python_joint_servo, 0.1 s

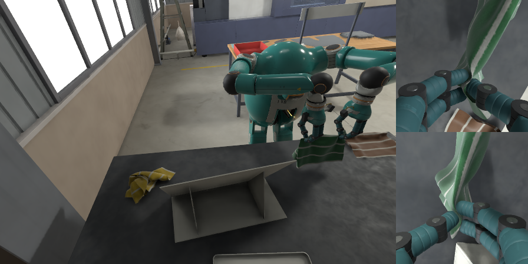R joints 97 46 -67 87 99 -92 45, 494 -75 191, 0 10 -100, 95 30 3, 0, tips 0 -12 143, 12 2 145, -12 3 145. L joints 99 45 -69 90 -83 91 -97, 494 67 188, 4 -8 -100, -95 -30 -2, 0, tips 0 12 144, 12 -1 145, -12 -1 144. Torso joints 479. Base. Camera 1080 -495 720, -79 -2 -61, 4 100 -9
right.servo_j([1.699, 0.805, -1.167, 1.527, 1.727, -1.614, 0.790])
right.gripper.move(0.000)
right.move_thumb(0.000, -0.012, 0.143)
right.move_index(0.012, 0.002, 0.145)
right.move_middle(-0.012, 0.003, 0.145)
left.servo_j([1.725, 0.793, -1.204, 1.564, -1.449, 1.584, -1.686])
left.gripper.move(0.000)
left.move_thumb(0.000, 0.012, 0.144)
left.move_index(0.012, -0.001, 0.145)
left.move_middle(-0.012, -0.001, 0.144)
torso.move(0.479)
base.move(0.000, 0.000, 0.000)

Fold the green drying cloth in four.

right.servo_j([1.698, 0.806, -1.166, 1.526, 1.727, -1.614, 0.788])
right.move_thumb(0.000, 0.010, 0.131)
right.move_index(0.012, -0.017, 0.135)
right.move_middle(-0.012, -0.014, 0.135)
left.servo_j([1.726, 0.790, -1.204, 1.561, -1.450, 1.585, -1.687])
left.move_thumb(0.000, -0.012, 0.130)
left.move_index(0.012, 0.019, 0.134)
left.move_middle(-0.012, 0.016, 0.135)
base.move(-0.003, -0.018, 0.000)
